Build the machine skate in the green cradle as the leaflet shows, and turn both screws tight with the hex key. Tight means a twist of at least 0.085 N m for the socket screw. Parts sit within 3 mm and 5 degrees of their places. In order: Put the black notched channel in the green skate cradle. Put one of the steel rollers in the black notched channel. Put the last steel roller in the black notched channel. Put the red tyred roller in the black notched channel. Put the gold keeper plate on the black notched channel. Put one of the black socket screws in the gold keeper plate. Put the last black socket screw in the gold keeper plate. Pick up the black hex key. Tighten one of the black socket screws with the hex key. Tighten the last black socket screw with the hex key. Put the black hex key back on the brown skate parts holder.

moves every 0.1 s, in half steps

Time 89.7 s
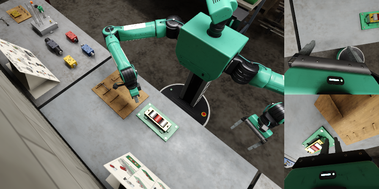C559 R498752389522595479469528591018e459710485 L628723318454586476454500589110e738702362

R427510554468436501500
R427510554466436503500
R427508554464438505500
R427508556462438507500
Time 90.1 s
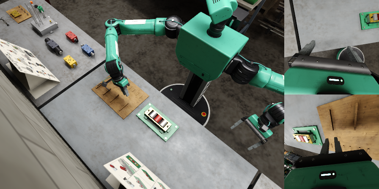C559 R482754400533589468432546558018e460713507 L628723318454586476454500589110e738702362

R429508556462440507500
R429510554460442509500
R429508552458442511500
R429508554456444513500e517498548
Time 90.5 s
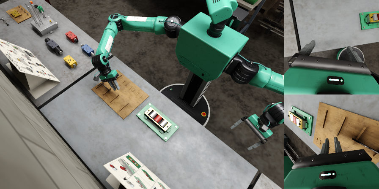C559 R466755412543580459414551509018e464715522 L628723318454586476454500589110e738702361

R429508556454446515500
R429508556452448517500
R427508556452450519500
R425508556450452519500
